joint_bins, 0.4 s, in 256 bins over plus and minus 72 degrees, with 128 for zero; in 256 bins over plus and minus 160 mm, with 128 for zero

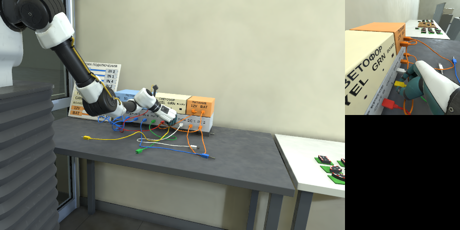R joints 21 21 60 -28 -57 122, 546 -536 64, 60 -13 -79, -21 -98 0, 5, tips 15 31 124, 16 57 126, 6 46 62, -10 43 55, -22 42 50. Torso joints 417. Base. Camera -688 -626 395, 97 7 -23, 8 -99 6

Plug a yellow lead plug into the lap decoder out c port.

133 126 121 123 125 134 0 128 131 126 129 127 127 128 128 128 128 128 128 128 128 128 128 128 128 128
